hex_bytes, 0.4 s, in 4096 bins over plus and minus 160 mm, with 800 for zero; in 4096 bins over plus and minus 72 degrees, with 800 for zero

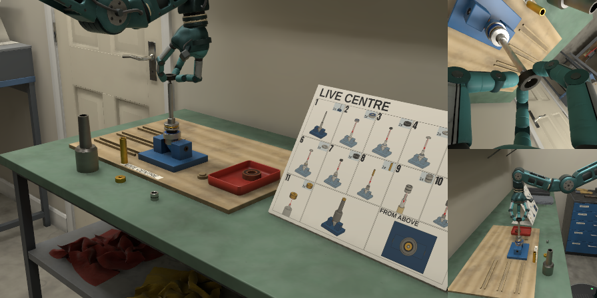R -131 313 1486, -43 85 30, -70 -53 48, 27, tips 0 -14 136, 22 12 153, -23 13 154. Camera 552, 0 32 95, 100 1 0

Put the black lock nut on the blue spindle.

81A68DA5A80077D8D9EA6800800800800800800800800800
